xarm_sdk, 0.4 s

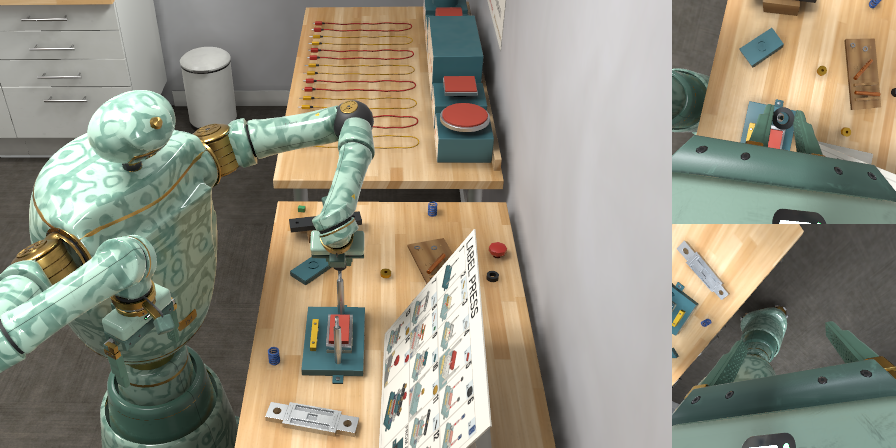R 359 -278 1143, 0 0 -100, 0 -100 0, 110. L 391 257 983, -25 43 -87, 86 51 0, 29. Base. Camera 1171 -887 2147, -45 65 -61, 84 55 -3
right.set_servo_cartesian([359.4, -277.8, 1142.9, -180.0, 0.0, 0.0])
right.set_gripper_position(850)
left.set_servo_cartesian([391.2, 257.1, 983.3, 179.9, -29.9, 120.7])
left.set_gripper_position(221)
base.move(0.0, 0.0, 0.0)

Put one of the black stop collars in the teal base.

right.set_servo_cartesian([359.3, -277.6, 1142.9, -180.0, 0.0, 0.0])
left.set_servo_cartesian([391.1, 256.5, 971.1, 179.9, -29.9, 120.8])
left.set_gripper_position(148)
base.move(0.0, -0.1, 0.0)
